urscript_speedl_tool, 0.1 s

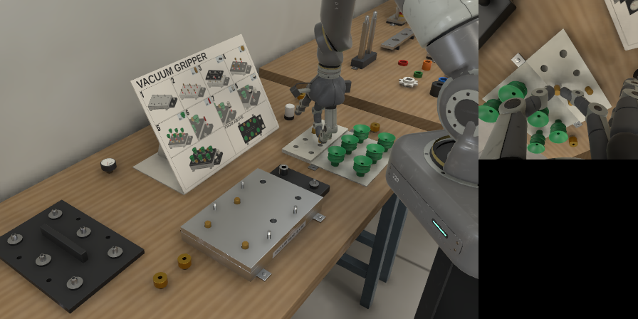R 233 656 1103, 0 100 0, -21 0 98, 8, tips 0 -19 175, 30 119 162, 0 13 178, -30 119 162. Base. Camera 1510, 0 56 83, 100 0 0

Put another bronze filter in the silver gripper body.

speedl(in_tool([0.082, -0.112, -0.107, -0.02, 0.01, 0.06]), a=5)
rq_move(255)
set_thumb([0.000, 0.000, 0.000])
set_index([0.000, -0.023, 0.011])
set_middle([0.000, 0.000, 0.000])
set_ring([0.000, -0.023, 0.011])
set_base([0.000, 0.000, 0.00])
